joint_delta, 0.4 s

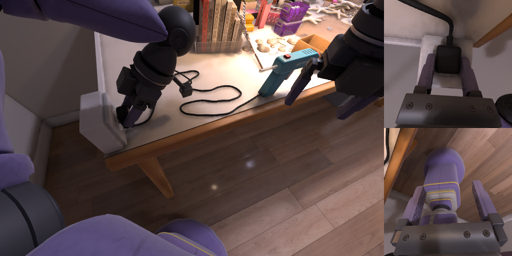R joints 113 32 -69 96 -80 114 -113, 406 -95 110, 0 0 -100, 0 -100 0, 68. L joints 143 42 -133 114 119 -107 11, 303 227 51, -47 47 -75, -71 -70 0, 35. Torso joints 133. Camera 172 25 288, 52 23 -83, 39 -92 -1

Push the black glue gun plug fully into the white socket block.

R502497501508503501509500 L504511500509496498501490
